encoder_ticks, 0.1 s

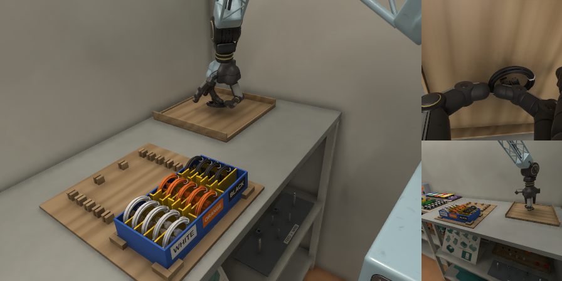R joints 7 53 -21 83 23 38 -43, 826 -298 910, 14 -11 -98, 98 14 13, 5, tips 0 -15 158, 30 107 170, 0 13 160, -30 107 170. Torso joints 551. Base. Camera 136 476 1339, 62 -62 -49, -73 -68 -5
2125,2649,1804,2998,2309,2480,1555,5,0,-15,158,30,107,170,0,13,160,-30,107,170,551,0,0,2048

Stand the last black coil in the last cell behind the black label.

2184,2599,1870,3039,2347,2545,1505,0,0,-8,154,30,99,175,0,2,154,-30,99,175,551,0,0,2048
